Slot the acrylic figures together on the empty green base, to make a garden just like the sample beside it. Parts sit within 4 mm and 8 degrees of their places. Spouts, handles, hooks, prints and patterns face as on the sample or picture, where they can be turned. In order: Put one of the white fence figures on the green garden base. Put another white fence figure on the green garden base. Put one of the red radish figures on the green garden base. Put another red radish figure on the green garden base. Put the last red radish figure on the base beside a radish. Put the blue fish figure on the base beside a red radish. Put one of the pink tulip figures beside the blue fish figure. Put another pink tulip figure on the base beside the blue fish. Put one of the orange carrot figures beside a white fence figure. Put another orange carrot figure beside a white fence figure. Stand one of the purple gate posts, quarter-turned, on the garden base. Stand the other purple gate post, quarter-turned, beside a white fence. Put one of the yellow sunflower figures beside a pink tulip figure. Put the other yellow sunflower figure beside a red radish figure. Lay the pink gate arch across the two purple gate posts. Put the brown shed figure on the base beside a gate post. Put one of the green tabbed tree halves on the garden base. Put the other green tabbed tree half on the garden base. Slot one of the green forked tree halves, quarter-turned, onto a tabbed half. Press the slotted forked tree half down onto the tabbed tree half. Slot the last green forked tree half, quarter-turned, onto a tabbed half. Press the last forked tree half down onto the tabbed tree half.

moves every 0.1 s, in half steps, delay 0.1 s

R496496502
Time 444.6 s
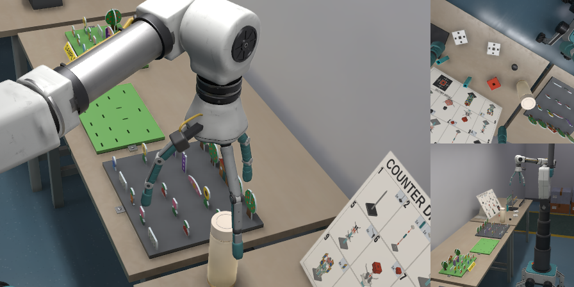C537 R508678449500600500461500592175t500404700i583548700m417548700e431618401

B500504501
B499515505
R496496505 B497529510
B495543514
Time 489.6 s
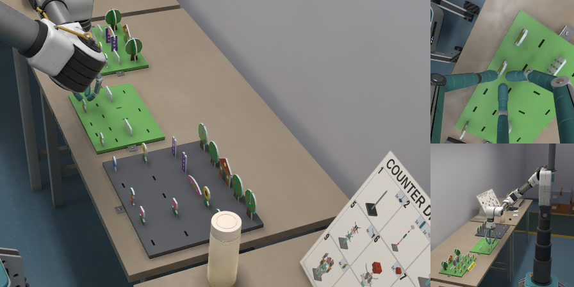C537 R431763649502600501592498540017t500483699i512508699m488508699e443684555

R550468380i501500500e539476381
R554478375m499500500
R554488372
R554492372499500502500
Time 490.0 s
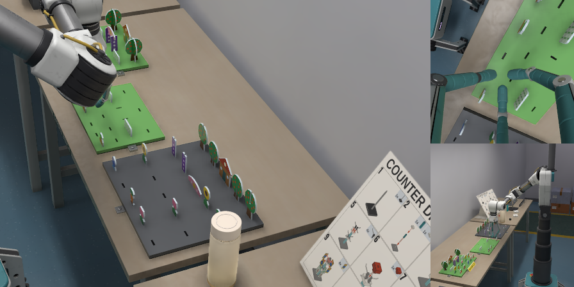C537 R439758632502600501592498540019t500484699i513508700m487508699e448681540

R554500372
R554506372
R553518374499500502500e498462382
R551530383
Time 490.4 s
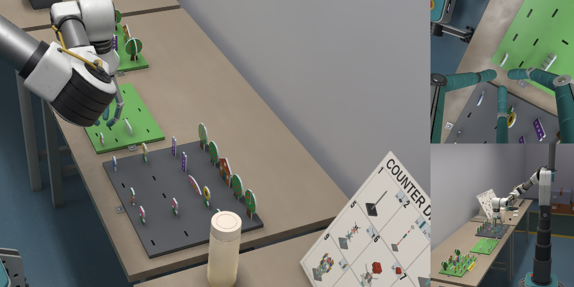C537 R449758608501600501592499540019t500484699i514508700m486508699e450675514

R536550412
R521564444
R509562474
R501550490
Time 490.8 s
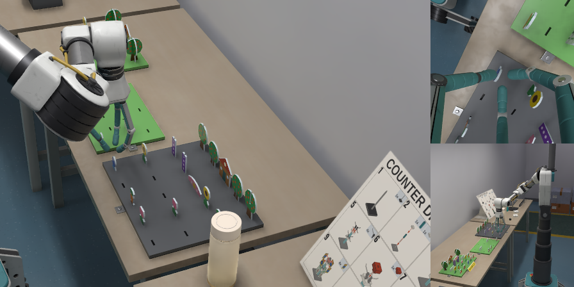C537 R455767594500600501592500540019t500484699i514508700m486508699e447674505

R498528499498500499500
hold
hold
hold
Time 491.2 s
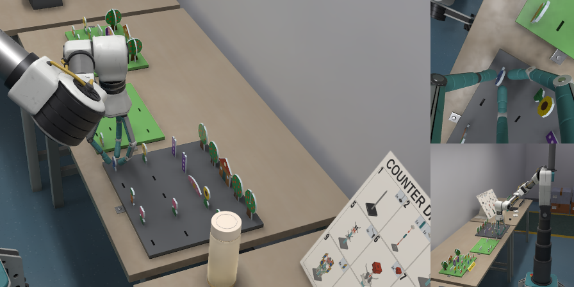C537 R456772593500600500592500540019t500484699i514508700m486508699e446675505

hold
R497500500t500505500i495497500m504497500
R497502500
Rt500505500i495497500m504498500
Rt500505500i495497500m504498500
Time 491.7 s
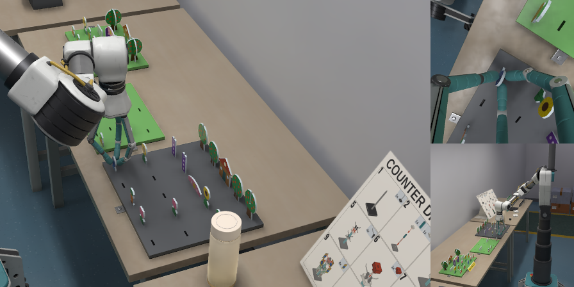C537 R455772593500600500592500540010t500489699i509505700m490505699e446676505

R497500500t500505500i495497500m504498500
R497498500t500500499i499500500m504497500
R497486500t500499499m505497499
R497468503m505496499
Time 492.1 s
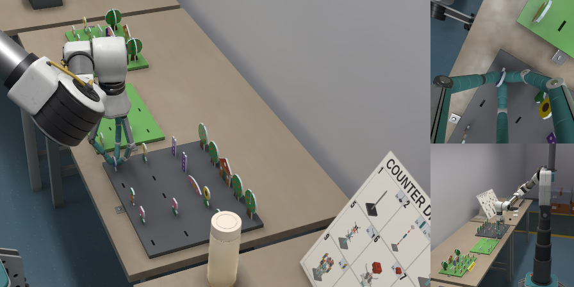C537 R455772593500600500592500540005t500489699i507505700m494504700e446676505

R490442518t500512496i486491494m511493495
R482428537t500523491i473484486m522487488
R468430568t500530487i465479479m532481480e521494547
R457442593e520506575
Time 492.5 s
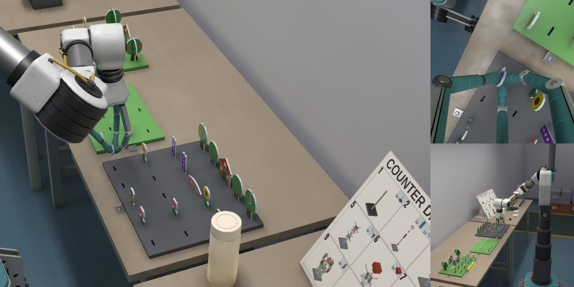C537 R454764596501600500592499540000t500492698i504504699m496503699e448674506

R447460610500500500500t500527488m532480481e514518597
R447472618e507524606
R445484619e499526612
R445494619501500498500e492526614
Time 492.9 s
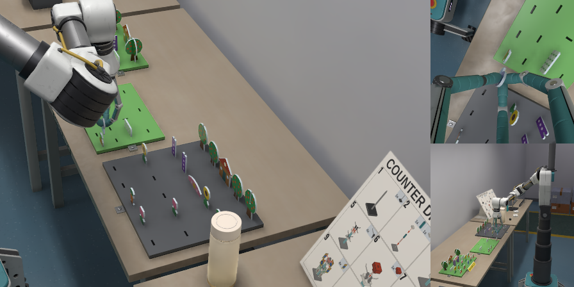C537 R446758614501600500592500540000t500493698i503504699m496503699e450676521

R445512616e483528612
R447526608e477528604
R458542585501500498500
R469552560
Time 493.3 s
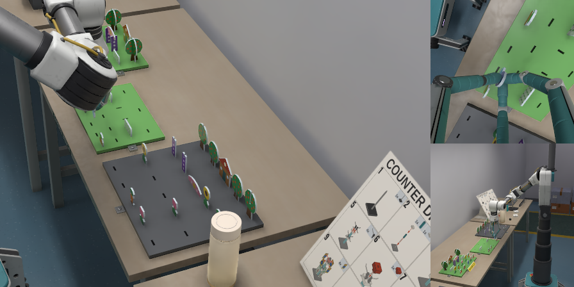C537 R437761634501600500592499540000t500493698i503504699m496503699e447682543

R483552533m531479480
R491542516501500498500
R496526505
hold
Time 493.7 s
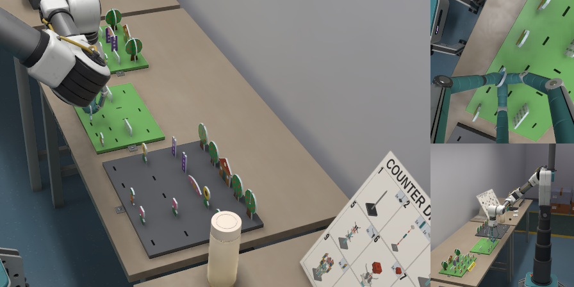C537 R435768638501600500592499540000t500493698i503504699m496503699e444685548

hold
hold
hold
R496498502500496497500
R496500502497488495500
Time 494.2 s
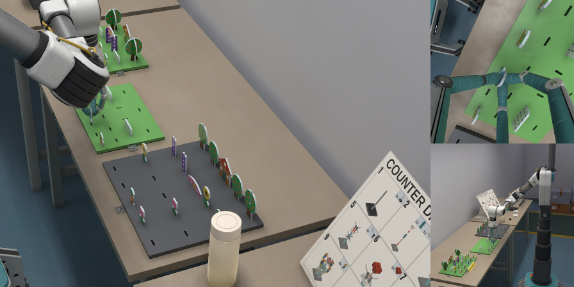C537 R435769638502600501592498540000t500493698i503504699m496503699e443686548

R496504502495484493500
R496506502
R499508502
R500510500
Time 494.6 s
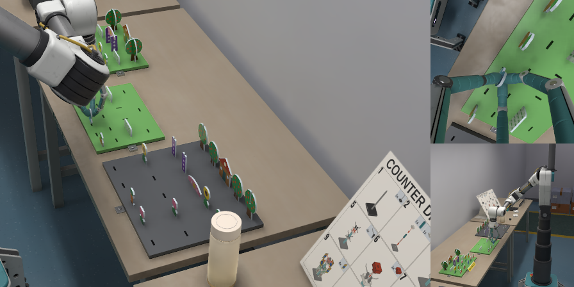C537 R435770638504600499589497546000t500493698i503504699m496503699e443685549

R500512500
R497512500
R497512500
R497516500
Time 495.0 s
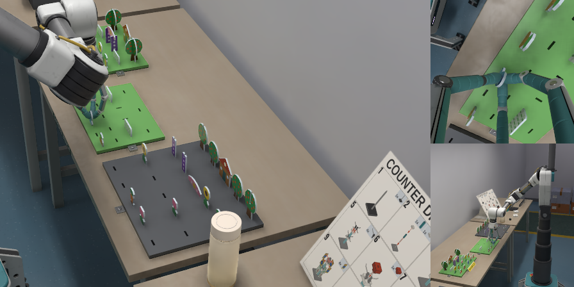C537 R435772638505600499588496547000t500493698i503504699m496503699e443686550

hold
R497512500t500526489m531478481
hold
hold
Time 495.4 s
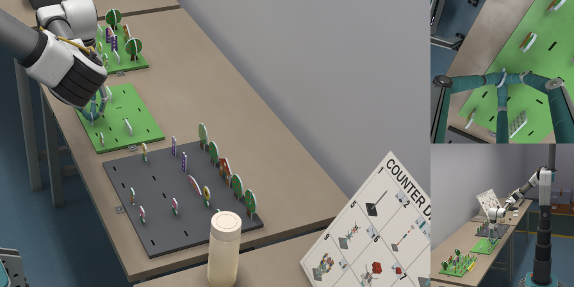C537 R435773639505600499588496547000t500493698i503503699m496503699e442686550

R497504500t500520492i475484486m524483486
R500502500t500507497i491494496m508494496
R500500500t500499500i501500500m499500500
R500498500t500499500i501501500m499500500
R497484500t500499500i501501500m499501500
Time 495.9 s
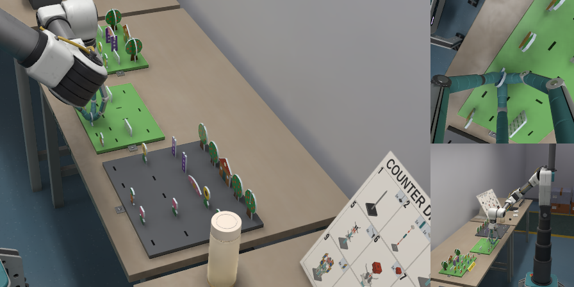C537 R436773639505600499588497547003t500490698i505505699m494504699e442686550

R498466496t500499500i501501500m498501500
R507440480t500495500i506503500m494503500e525476477
R518426457t500493500i507503500m493504500e536466452
R533432425500502500500t500495501i506502500e539464420
